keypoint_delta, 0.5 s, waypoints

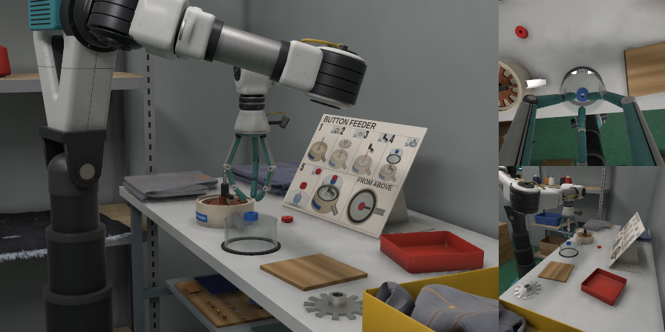R 6 346 1556, 0 100 0, -18 0 -98, 24, tips 0 -20 198, 15 8 197, -16 9 198. Base. Camera 467, 0 17 98, 100 0 0

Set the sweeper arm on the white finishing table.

R478445576522499503476499496t500496502i506503502m495503502 B500500500
